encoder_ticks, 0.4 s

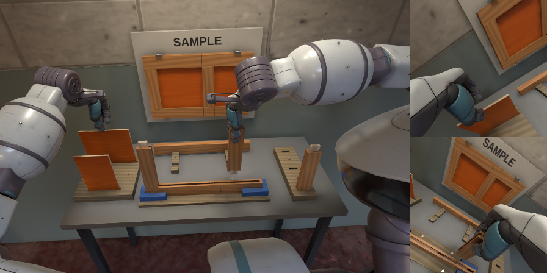R joints 143 20 -89 117 -110 95 -82, 644 113 247, 0 0 -100, 100 -5 0, 15, tips 22 39 153, 29 75 154, 6 74 155. L joints 95 72 -38 93 73 -71 12, 802 552 219, 9 -1 -100, -99 5 -9, 25, tips 21 -35 153, 30 -81 155, 6 -81 154. Torso joints 268. Base. Camera 16 248 705, 81 -6 -59, -9 -100 -3
3673,2280,1039,3379,795,3132,1112,15,22,39,153,29,75,154,6,74,155,3132,2862,1615,3109,2873,1240,2189,25,21,-35,153,30,-81,155,6,-81,154,268,0,0,2048

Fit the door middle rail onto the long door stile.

3669,2184,1040,3329,793,3147,1155,0,23,53,149,29,67,151,7,68,153,3132,2862,1616,3110,2873,1240,2190,25,21,-35,153,30,-80,155,6,-81,154,269,0,0,2048
